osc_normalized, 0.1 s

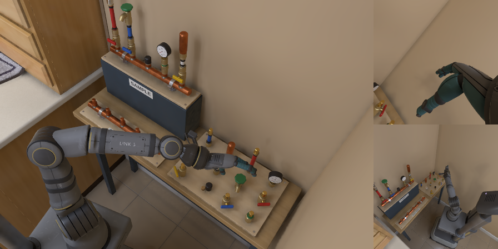R 323 -399 306, 20 -55 -81, 6 -82 57, 81, tips 13 -10 103, 18 89 104, 3 90 105. Base. Camera -172 -410 1105, 58 21 -78, 38 -92 4

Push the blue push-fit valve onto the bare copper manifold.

[0.014, 0.015, -0.036, 0.102, -0.151, -0.108, -1.00, 0.000, 0.000, 0.000, 0.000, 0.000, 0.000, 0.000, 0.000, 0.000, 0.000, 0.000, 0.000]
